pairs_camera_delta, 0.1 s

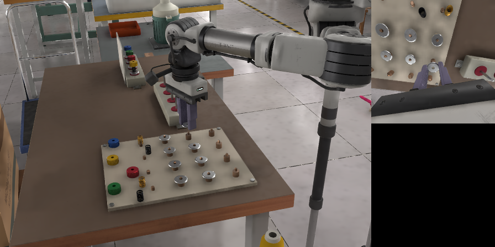R 5 -4 1050, 4 89 46, -58 -35 73, 26. Base. Camera 527, -4 -89 -46

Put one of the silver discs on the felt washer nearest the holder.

position x=-3 y=-33 z=-6 rotation rx=+0.1 ry=+2.7 rz=+1.4 grip=-6 | base forward=+0 left=+0 turn_left=+0.0
